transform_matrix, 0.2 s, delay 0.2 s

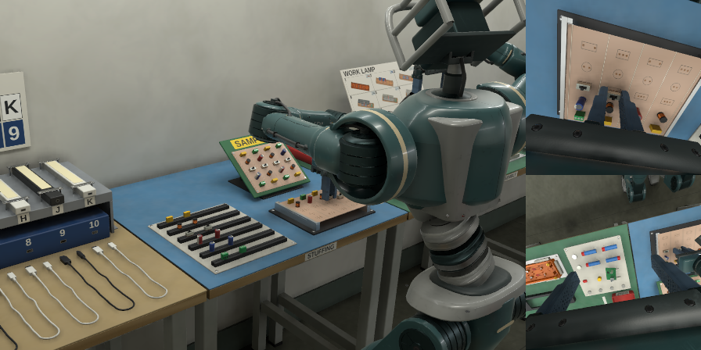R 311 -332 309, 0 0 -100, 0 100 0, 110. L 425 -88 44, 0 0 -100, -1 100 0, 19. Base. Camera -688 1099 732, 71 -60 -37, -64 -77 3
right matrix: -1.000 0.000 0.000 0.311 0.000 1.000 0.000 -0.332 0.000 0.000 -1.000 0.309; gripper: 0.110
left matrix: -1.000 -0.005 -0.003 0.425 -0.005 1.000 0.002 -0.088 0.003 0.002 -1.000 0.044; gripper: 0.019
base: 0.000 0.000 0.000

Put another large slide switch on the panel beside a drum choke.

left matrix: -1.000 -0.005 -0.003 0.425 -0.005 1.000 0.002 -0.088 0.003 0.002 -1.000 0.036; gripper: 0.013
